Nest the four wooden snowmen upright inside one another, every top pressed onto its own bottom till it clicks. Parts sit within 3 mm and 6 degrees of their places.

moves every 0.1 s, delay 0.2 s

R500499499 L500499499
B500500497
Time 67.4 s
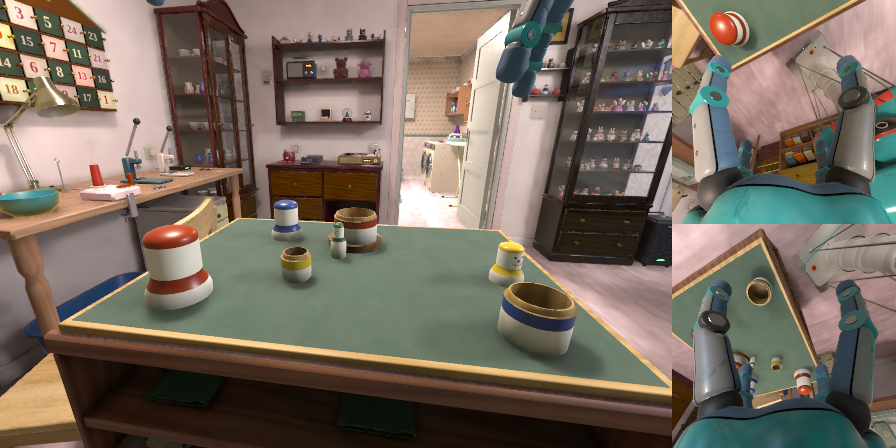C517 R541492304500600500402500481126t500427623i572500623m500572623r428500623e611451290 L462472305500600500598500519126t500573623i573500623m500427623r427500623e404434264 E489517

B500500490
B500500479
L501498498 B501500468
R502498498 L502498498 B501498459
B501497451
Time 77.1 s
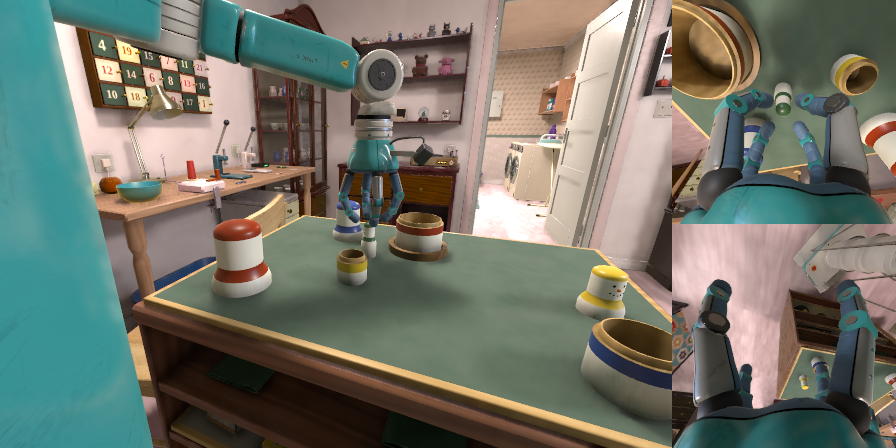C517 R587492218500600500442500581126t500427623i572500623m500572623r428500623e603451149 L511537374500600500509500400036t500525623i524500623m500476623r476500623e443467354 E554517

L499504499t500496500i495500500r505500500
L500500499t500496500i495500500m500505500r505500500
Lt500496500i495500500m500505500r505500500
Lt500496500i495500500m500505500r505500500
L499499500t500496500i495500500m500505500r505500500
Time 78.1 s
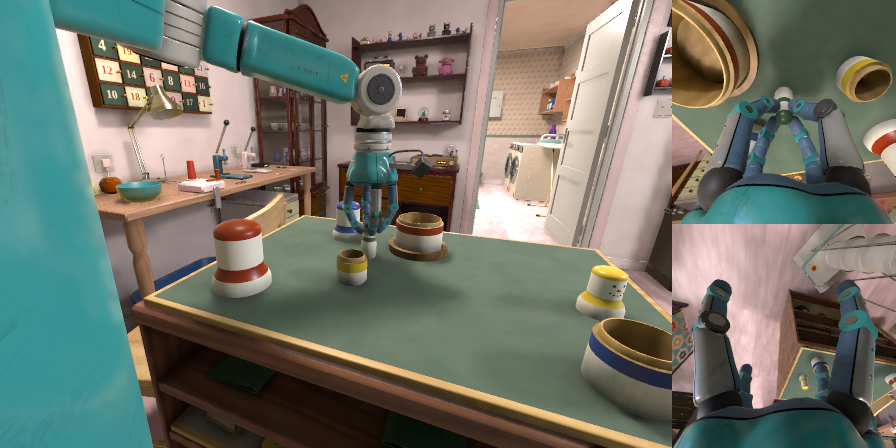C517 R587492218500600500442500581126t500427623i572500623m500572623r428500623e603451149 L511540375500600500510500400017t500515623i515500624m500486624r485500624e443468355 E554517

L500486499t500487493i480500488m500520488r521500488
L498477495r520500488
L495468488
L491469477
L487478466
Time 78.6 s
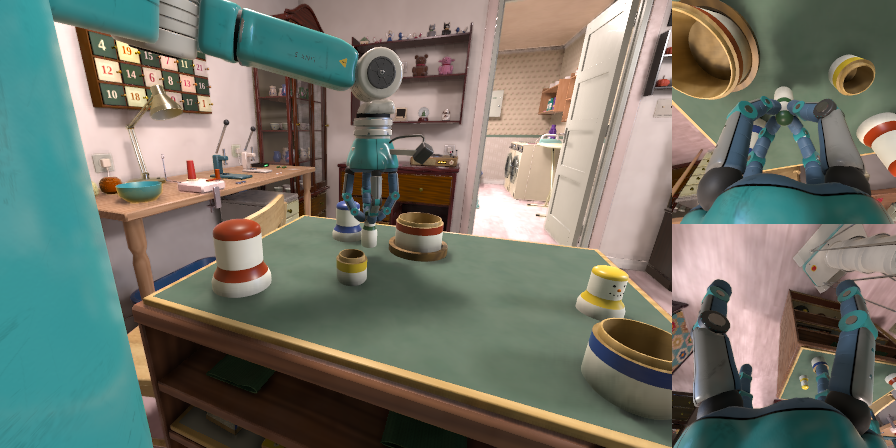C517 R587492218500600500442500581126t500427623i572500623m500572623r428500623e603451149 L510529371500600500509500400014t500514622i513500623m500487623r486500623e441465354 E554517

L485486460
L485492459
L488499468
L492504481
L496505492
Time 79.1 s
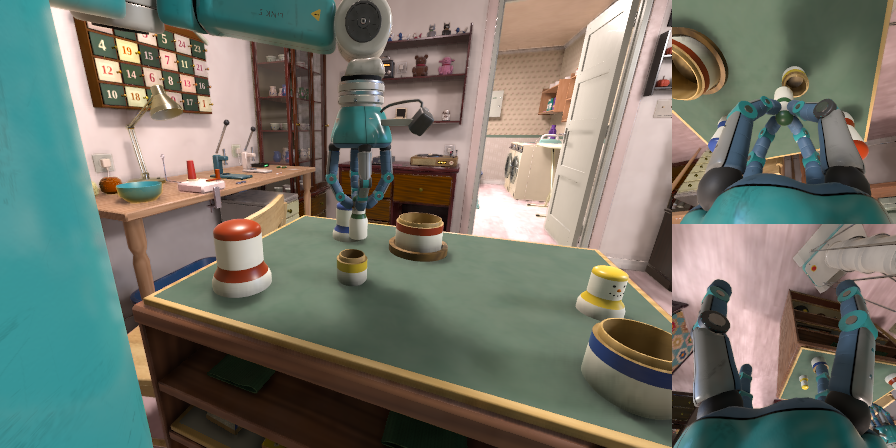C517 R587492218500600500442500581126t500427623i572500623m500572623r428500623e603451149 L504525353500600501509501400014t500514622i513500623m500487623r486500623e432460352 E554517

L499504497
hold
hold
hold
L499501501
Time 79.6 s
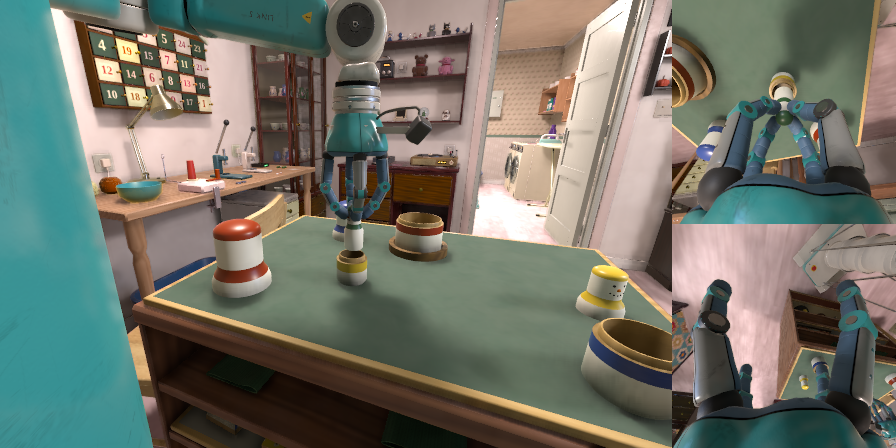C517 R587492218500600500442500581126t500427623i572500623m500572623r428500623e603451149 L503527352500600500509500400014t500514622i513500623m500487623r486500623e431461351 E554517

L498505502
L498509501
L499512500
L499514499
L499516500
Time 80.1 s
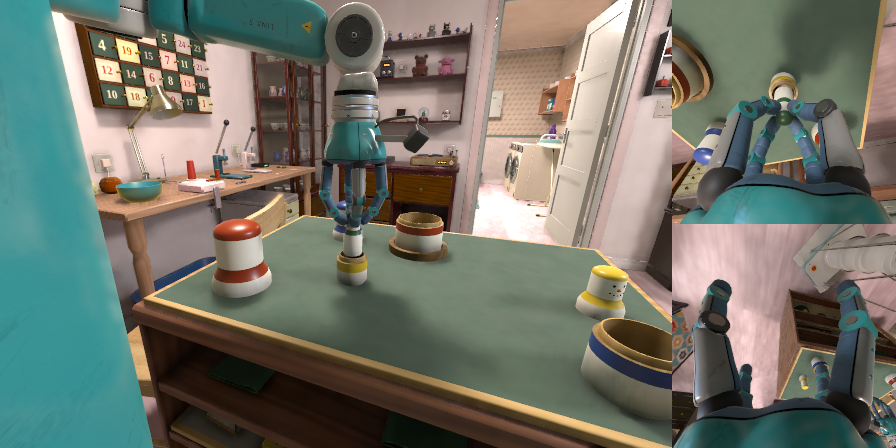C517 R587492218500600500442500581126t500427623i572500623m500572623r428500623e603451149 L503531352500600500509500400014t500514622i513500623m500487623r486500623e432462352 E554517

L499515500
L499513499t500491496i486500493m500514493r515500492e504502501
L499508499t500497499i495500498m500505498r505500498
L500503499500500500500t500501500i501500500m500499500r499500500
Lt500502500i502500500m500498500r498500500
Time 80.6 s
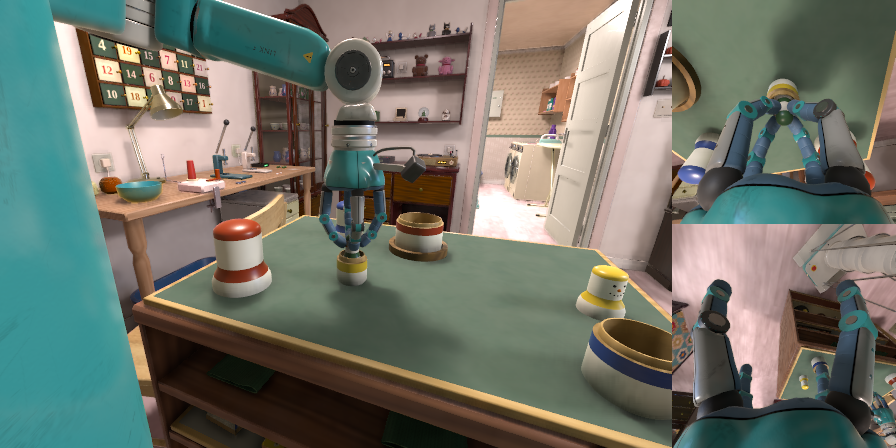C517 R587492218500600500442500581126t500427623i572500623m500572623r428500623e603451149 L503538352500600500510500400015t500515623i514500623m500486623r486500623e433464352 E554517

Lt500503500i503500500m500497500r497500500
Lt500504500i504500500m500496500r496500500
Lt500512500i513500500m500487500r487500500
Lt500512500i513500500m500487500r487500500
hold
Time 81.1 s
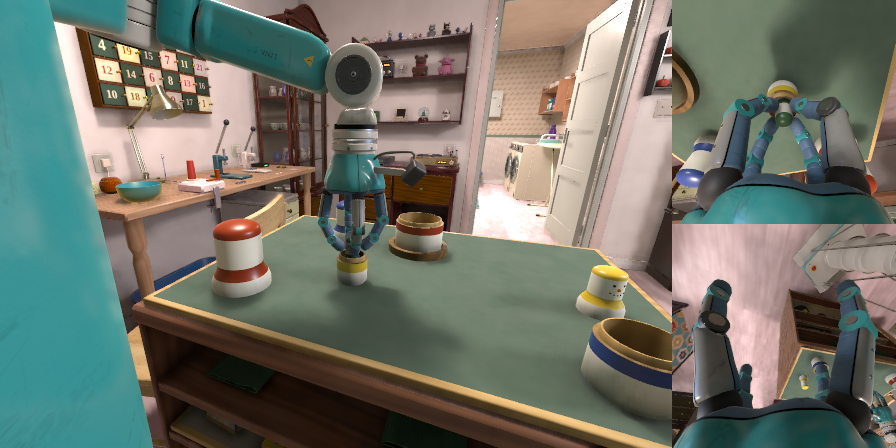C517 R587492218500600500442500581126t500427623i572500623m500572623r428500623e603451149 L503539352500600500510500400026t500521623i519500623m500481623r480500623e433464353 E554517

hold
L500489500
L502480499
L514473496m500499500
L528472492
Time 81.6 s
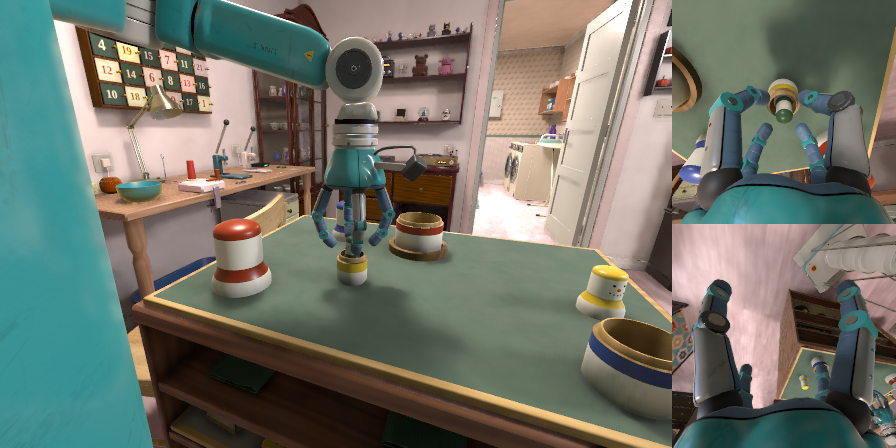C517 R587492218500600500442500581126t500427623i572500623m500572623r428500623e603451149 L504534352500600500510500400046t500530623i530500623m500471623r470500623e433463352 E554517

L540479489
L547489487
L550496486
L550499486e552503497
L550501486e550505494
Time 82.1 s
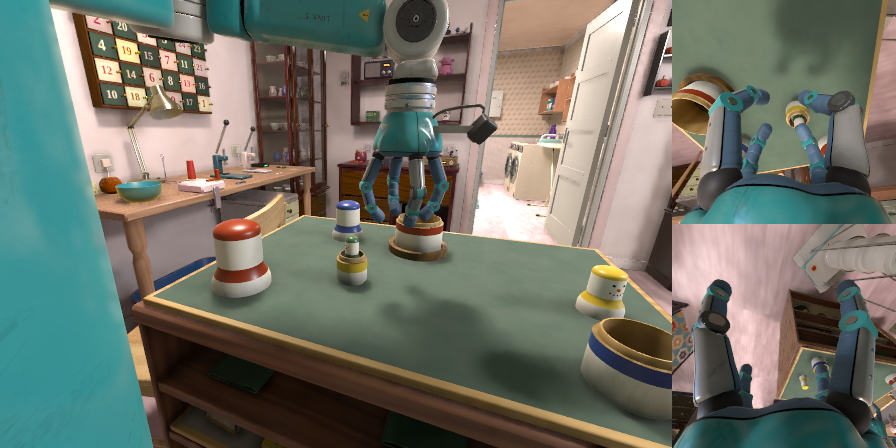C517 R587492218500600500442500581126t500427623i572500623m500572623r428500623e603451149 L525526346500600500510500400046t500530623i530500623m500470623r470500623e453464354 E554517

L550503486e549509491
L549505486e549508487
L550504486
L550504486
L550505486501500499500
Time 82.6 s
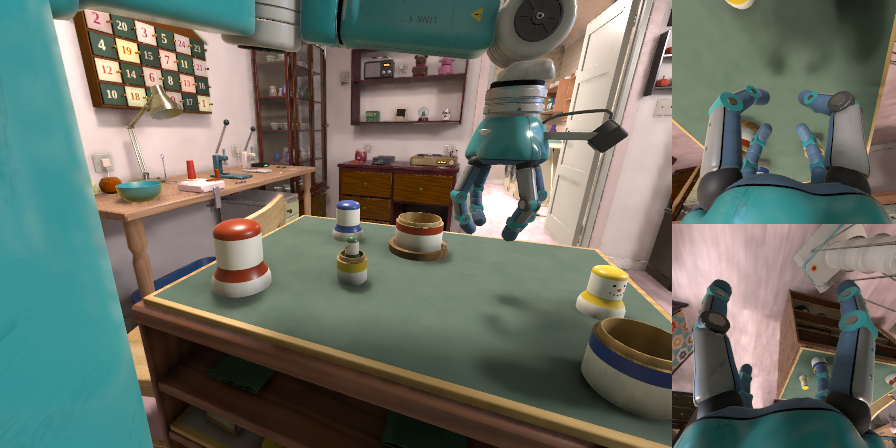C517 R587492218500600500442500581126t500427623i572500623m500572623r428500623e603451149 L552528339499600499510500400046t500530623i530500623m500470623r470500623e480467348 E554517

L548506487
L545506488
L533507491
L520508494
L508505498
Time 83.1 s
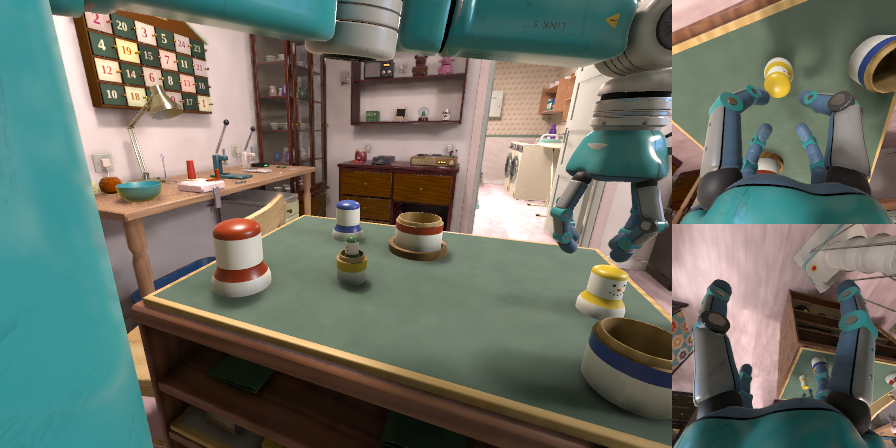C517 R587492218500600500442500581126t500427623i572500623m500572623r428500623e602451149 L577533332499600500510500400046t500530623i530500623m500470623r470500623e503473333 E554517

hold
hold
hold
hold
L499502498
